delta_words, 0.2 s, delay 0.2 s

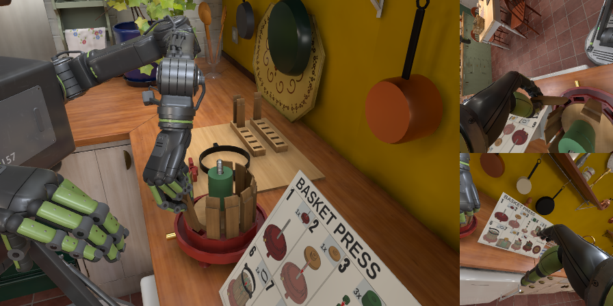R -177 279 269, 33 94 1, 94 -33 2, 96, tips 15 -12 123, 21 106 124, 4 106 125, -13 107 122, -28 104 102. L -90 404 510, 39 92 1, 63 -27 72, 7, tips 15 -35 124, 24 -57 126, 6 -57 125, -10 -42 56, -22 -42 51. Base. Camera 1502, 0 51 86, 100 1 0

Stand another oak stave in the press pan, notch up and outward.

R near 1 tipaway 0 L right 3 down 2 near 1 tipaway 0 close 7t503479492i498510496m500509495r500500500l500500500 B500500500
